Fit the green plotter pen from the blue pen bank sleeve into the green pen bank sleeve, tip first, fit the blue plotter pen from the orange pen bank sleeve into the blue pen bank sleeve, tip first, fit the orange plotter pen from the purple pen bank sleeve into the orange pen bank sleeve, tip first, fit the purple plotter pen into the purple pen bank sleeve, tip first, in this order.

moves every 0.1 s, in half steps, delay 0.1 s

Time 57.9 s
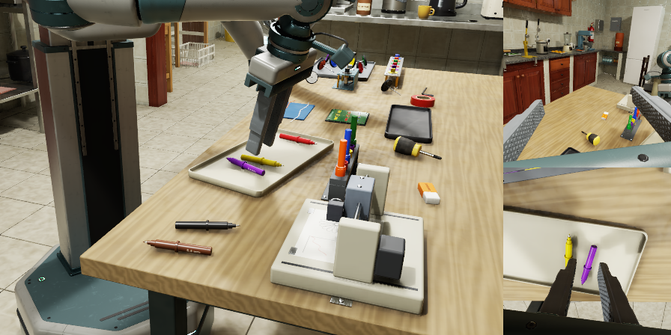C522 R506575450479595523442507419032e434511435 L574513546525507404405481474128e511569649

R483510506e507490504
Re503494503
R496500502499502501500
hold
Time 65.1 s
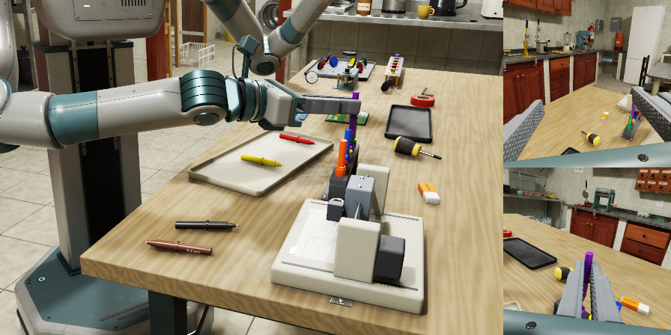C522 R548556457594511533534500406010e400559439 L574513546525507404405481474128e511569649

R496506502
R496514502
R496522502
R497526500
R497526500
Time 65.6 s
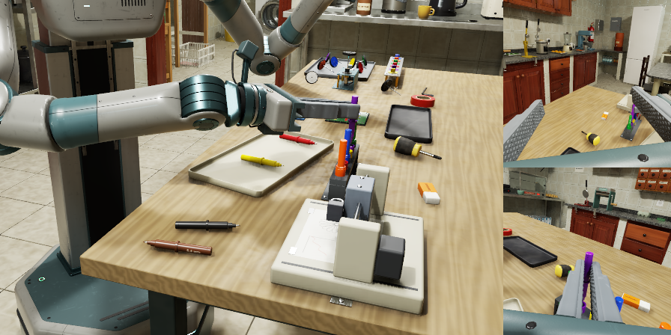C522 R547559457594511534534500406010e400561440 L574513546525507404405481474128e511569649

R499522501
R499516501
R499510501
hold
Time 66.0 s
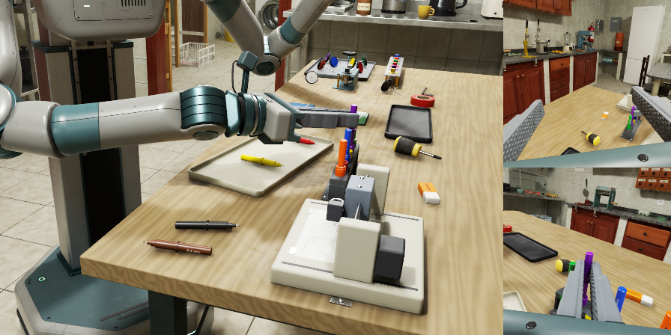C522 R547562457594511533534500406010e400563442 L574513546525507404405481474128e511569649

R497502500
hold
hold
R497506500
R497516500
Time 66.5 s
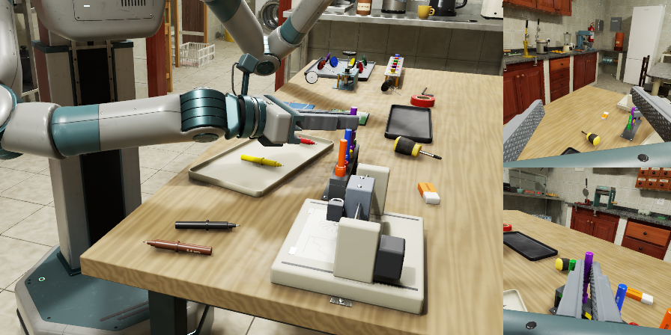C522 R547563457594511533534500406010e400563442 L574513546525507404405481474128e511569649

R497526500
R497530500
R497526500
R497520500
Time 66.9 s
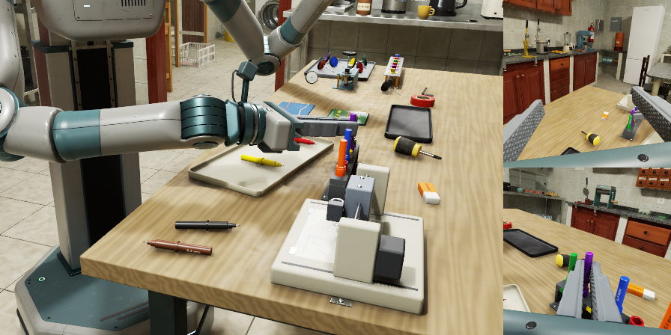C522 R547566457594511533534500406010e400565444 L574513546525507404405481474128e511569649

R497512500
hold
hold
hold
